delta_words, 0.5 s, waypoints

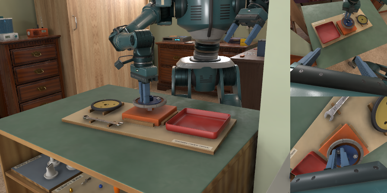R -13 308 965, 1 100 0, -50 1 87, 12. L 332 126 1067, -56 80 -22, -36 1 93, 110. Base. Camera 396, -1 30 96, 100 4 0

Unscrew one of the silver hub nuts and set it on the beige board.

R right 0 ccw 41 close 5 L right 0 B500500500
